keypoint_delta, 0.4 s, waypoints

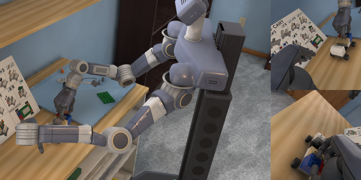R -200 1027 1343, -2 100 -2, -40 -2 -92, 8, tips 17 31 105, 18 63 107, 7 45 63, -10 43 56, -22 41 51. L -266 928 1067, 13 94 33, 45 24 -86, 96, tips 15 12 123, 21 -106 124, 4 -106 125, -13 -107 122, -28 -104 102. Base. Camera 1098, 6 53 84, 99 -11 0

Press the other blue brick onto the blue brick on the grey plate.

R499500500499499496505500510t500509497i502489496m500500500r500499499l500500500 L498501500501499500501500500 B500500500
